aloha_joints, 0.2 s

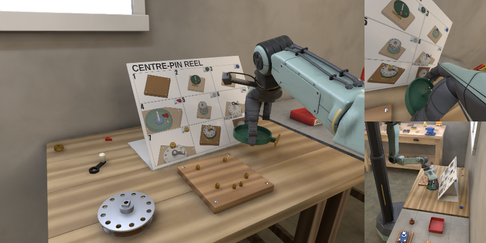R joints 37 -13 118 -17 -71 27, 376 -276 78, 0 -1 -100, 44 -90 1, 101, tips 20 -4 149, 31 116 150, 8 117 150, -14 51 67. Torso joints 729. Base. Camera 122 365 365, 59 -72 -37, -77 -63 1
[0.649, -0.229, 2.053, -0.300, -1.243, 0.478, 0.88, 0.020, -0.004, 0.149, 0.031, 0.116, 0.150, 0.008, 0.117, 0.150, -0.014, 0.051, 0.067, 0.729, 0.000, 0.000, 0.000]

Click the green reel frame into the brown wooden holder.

[0.478, -0.230, 2.059, -0.441, -1.355, 0.752, 0.75, 0.023, 0.045, 0.146, 0.029, 0.090, 0.151, 0.008, 0.092, 0.148, -0.014, 0.051, 0.067, 0.729, 0.000, 0.000, 0.000]
